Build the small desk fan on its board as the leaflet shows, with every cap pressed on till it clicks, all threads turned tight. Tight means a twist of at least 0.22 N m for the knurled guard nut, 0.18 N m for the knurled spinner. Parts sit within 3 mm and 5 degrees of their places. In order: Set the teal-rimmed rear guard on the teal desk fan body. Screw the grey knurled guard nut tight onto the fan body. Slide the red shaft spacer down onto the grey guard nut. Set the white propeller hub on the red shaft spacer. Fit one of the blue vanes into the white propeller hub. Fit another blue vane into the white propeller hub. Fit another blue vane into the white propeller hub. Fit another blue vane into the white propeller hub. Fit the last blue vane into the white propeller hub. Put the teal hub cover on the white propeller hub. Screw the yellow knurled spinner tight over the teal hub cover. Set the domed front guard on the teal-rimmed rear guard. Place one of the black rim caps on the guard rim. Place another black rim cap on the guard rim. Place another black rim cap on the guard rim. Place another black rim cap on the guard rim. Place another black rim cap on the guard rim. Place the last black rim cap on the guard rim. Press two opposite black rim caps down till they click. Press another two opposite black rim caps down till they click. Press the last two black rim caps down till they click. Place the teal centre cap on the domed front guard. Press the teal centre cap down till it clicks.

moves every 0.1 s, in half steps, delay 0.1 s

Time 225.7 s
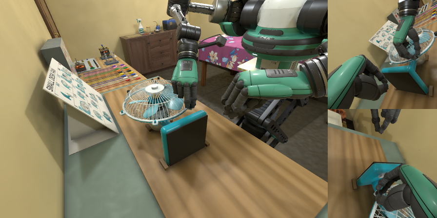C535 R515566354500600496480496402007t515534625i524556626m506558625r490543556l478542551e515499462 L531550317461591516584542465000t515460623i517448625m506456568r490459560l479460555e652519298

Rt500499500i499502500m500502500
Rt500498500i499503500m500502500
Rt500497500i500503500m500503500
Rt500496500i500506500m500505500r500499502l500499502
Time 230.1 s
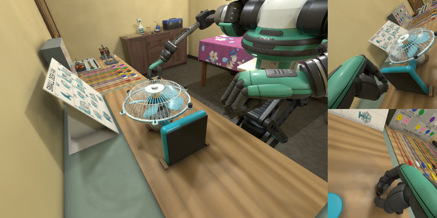C535 R476597475496598483400497501018t515530625i523563626m506564625r490540566l478539560e563524537 L531550317461591516584542465000t515460623i517448625m506456568r490459560l479460555e652520298

R500496500t500505500i500493500m500495500e501492503
Rt500505500i500493500m500495500
Rt500500499i500498499m500495500
Rt500505498i499497498m500499499
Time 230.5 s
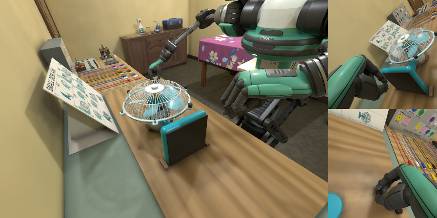C535 R477597475496598483400497501008t515534625i524556627m506559626r490540566l478539560e563523537 L531550317461591516584542465000t515460623i517448625m506456568r490459560l479460555e652520298

Rt501510497i499496498m500498498r500500498l501500498
Rt501515495i499494498m499496497r500500497
R501496498t501513496r500500497l501500497
R501476494r500500497 Lt501498499
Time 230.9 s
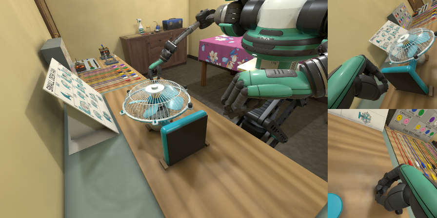C535 R476597475496598483400497501006t515536624i524556626m506559625r490540564l479539558e563523537 L531550317461591516584542465000t515460623i517448625m506456568r490459560l479460555e652520298

R503456484499502502500t501510497m500494498r500500497l501500497
R508442451499504502500r500500497
R511438415500506500500
R511438392500508500500t501511497r500501497l500500498
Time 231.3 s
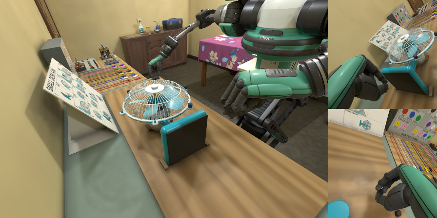C535 R478588468495598483400496503006t515536624i524555625m506559625r490540561l479539555e563522537 L531550318461591516584542465000t515460623i517448625m506456568r490459560l479460555e652520298

R511442386500508500500
R514444385500506500500
R514444385500506500500r500501498l500501499
R516446386498506499500
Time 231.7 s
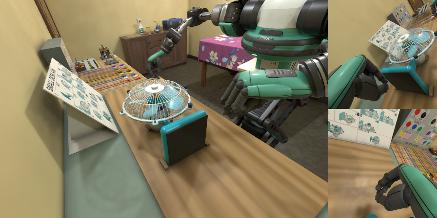C535 R480577448495598483400496508006t515536624i524555625m506559625r490541558l479539553e547518529 L530550317461591516584542465000t515460623i517448625m506456568r490459560l479460555e652520298

R514448385498506499500e411452416
R514448385500506500500m500494497r499501499l500501499e419446405
R513450387500508500500e428448395
R516458390500508500500e441456395
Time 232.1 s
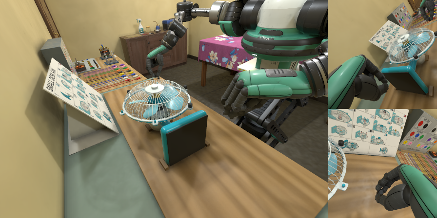C535 R482567424494598483401496513006t515536624i524555625m506559625r490542557l479540552e528508512 L530550317461591516584542465000t515460623i517448625m506456568r490459560l479460555e652520298

R513468402500506500500e455466404
R509488434e472484432
R506508468498502499500e487498463
R504512491e495502487
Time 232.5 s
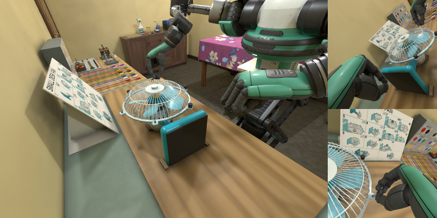C535 R485561404494599484402496517006t515536624i524555625m506559625r490542556l478541551e519501493 L530550317461591516584542465000t515460623i517448625m506456568r490459560l479460555e652520298

hold
hold
hold
R500500500 L500500500
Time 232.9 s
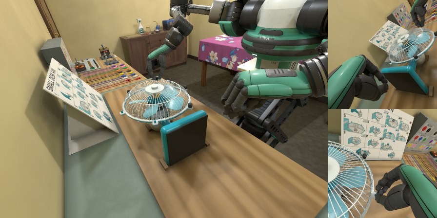C535 R485562404494598483402497518006t515536624i524555625m506559625r490542556l478541551e518502492 L531550318461591516584542465000t515460623i517448625m506456568r490459560l479460555e652520298

R498504499 Lt500497499
R498508499
R498512499 Lt500497500
R500512500 Lt501497500
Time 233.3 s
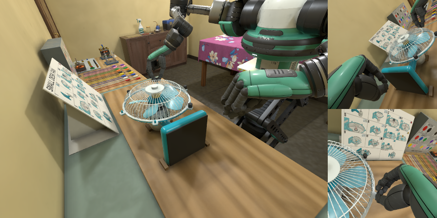C535 R485563404494598483402497518006t515536624i524555625m506559625r490542556l478541551e518502491 L530550318461591516584542465000t514460623i517448625m506456568r490459560l479460555e652520298

R500512500
R500510500
R500514500
R500498500
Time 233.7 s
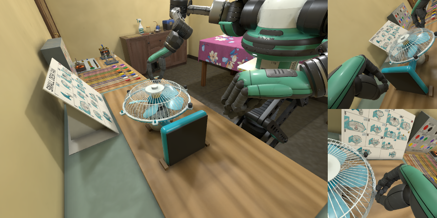C535 R485565403493598483402496518006t515536624i524555625m506558625r490542556l478541551e518503491 L531550318461591516584542465000t515460624i517448625m506456568r490459560l479460555e652520298

hold
hold
hold
hold
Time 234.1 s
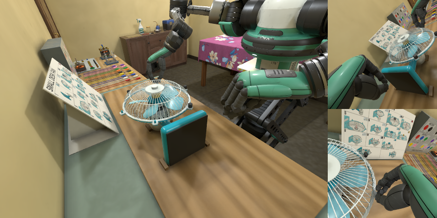C535 R485565403494598483402497518006t515536624i524555625m506559625r490542556l478541551e518503491 L530550317461591516584542465000t515460624i517448625m506456568r490459560l479460555e652520298

R502500501
hold
R500502500498500499500
hold
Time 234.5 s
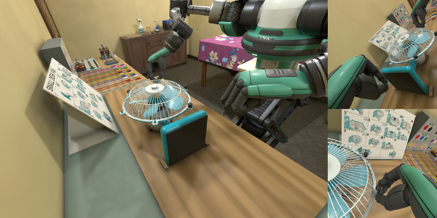C535 R485565403494598483402497518006t515536624i524555625m506559625r490542556l478541551e518503491 L531550318461591516584542465000t515460624i517448625m506456568r490459560l479460555e652520298

R503502499
hold
R504502500
R501500503
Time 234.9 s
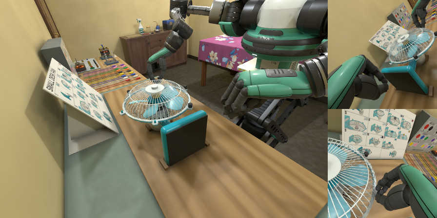C535 R485565403494598482402497518006t515536624i524555625m506559625r490542556l478541551e518503491 L531550318461591516584542465000t515460624i517448625m506456568r490459560l479460555e652520298

R500500504
R498500504
R496500503
R496500500
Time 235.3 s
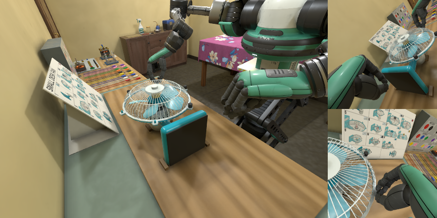C535 R485565404494598482402497518006t516536624i524555625m506559625r490542556l478541551e518503492 L531550317461591516584542465000t515460624i517448625m506456568r490459560l479460555e652520298

R496500498
R497500496
R502500496
hold
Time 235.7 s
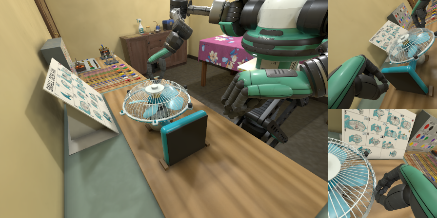C535 R485565403494598483402497518005t516536624i524555625m506558625r490542556l478541551e518503491 L531550318461591516584542465000t515460624i517448625m506456568r490459560l479460555e652520298

R502502501t500510497i499496499m500496498r500501499l500501499
R499502502t500508497i499497499
R499502502r500501500l500501500
hold
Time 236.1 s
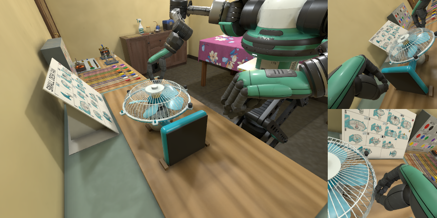C535 R485566403494598482402497518006t516536624i524555626m506559625r490543556l478542551e518504491 L530550318461591516584542465000t515460624i517448625m506456568r490459560l479460555e652520298

hold
hold
R499502502
R499506502
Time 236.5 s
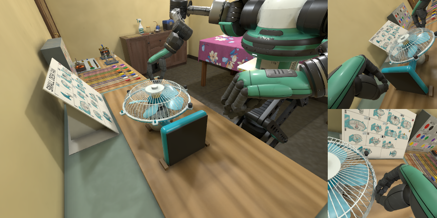C535 R485566403494598482402497518006t516536624i524555626m506558625r490543556l478542551e518504491 L531550317461591516584542465000t515460624i517448625m506456568r490459560l479460555e652520298

R500506500
hold
hold
Rt499507498m500497499
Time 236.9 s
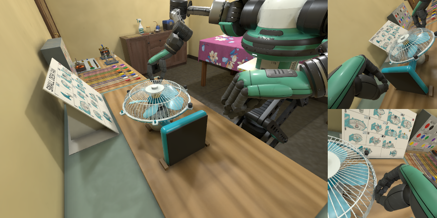C535 R485567403494598482402497518006t516536624i524555626m506558625r490543556l478542551e518504491 L531550317461591516584542465000t515460624i517448625m506456568r490459560l479460555e652520298

R500498500t500503499i500499499m500499499
Rt500499500i500501500m500501500
R499498502t500499500i500501500m500501500
Rt500498500i500502500m500502500
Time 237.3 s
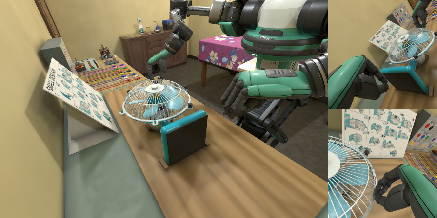C535 R485567403494598483402497518008t515534624i524556625m506559625r490543556l478542551e518504491 L530550317461591516584542465000t515460624i517448625m506456568r490459560l479460555e652520298

Rt500498500i500503500m500502500
R500498500t500496500i500504500m500504500
R501492503t500497500m500503500
R500476509t500497500i500506500m500503500r500498503l501498502
